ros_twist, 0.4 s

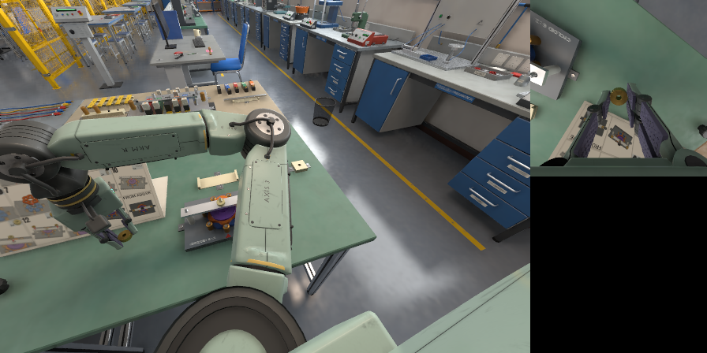R 554 204 107, 1 1 -100, -43 90 1, 26. Base. Camera 231 -30 521, 64 -26 -72, -38 -93 0

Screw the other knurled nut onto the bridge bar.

twist: {linear: {x: 0.052, y: -0.225, z: 0.045}, angular: {x: 0.00, y: 0.00, z: 1.02}}
gripper: {position: 0.017}
cmd_vel: {linear: {x: 0.000, y: 0.000}, angular: {z: 0.000}}
